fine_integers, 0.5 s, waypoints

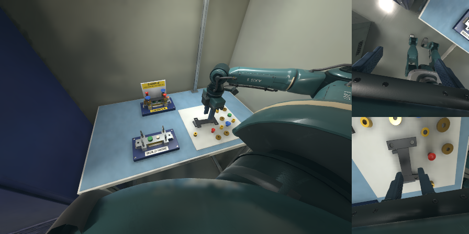R 346 -410 74, 0 1 -100, -95 30 0, 32. L 300 217 337, 0 0 -100, 0 -100 0, 110. Base. Head -34 46. Camera 96 -46 478, 58 -40 -71, -57 -82 0
34622,-41049,7411,-18564,25266,55,3197,30019,21664,33658,31403,23,12,11000,0,0,0,-6008,7949

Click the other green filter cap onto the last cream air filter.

31667,-56972,4710,-18598,25315,-96,3197,30032,21671,33651,31410,22,13,11000,-2,0,0,-5987,7937
